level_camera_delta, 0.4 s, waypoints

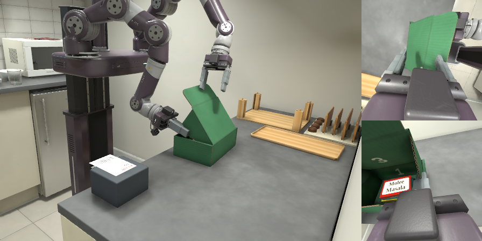R 36 342 909, 81 31 -50, -53 0 -85, 2. L 129 192 1001, -17 90 -39, -85 6 53, 76. Base. Camera 443, 2 31 95, 100 -5 0

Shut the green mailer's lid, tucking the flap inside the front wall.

R500500500500500499498 L482543512503500505493 B500500500
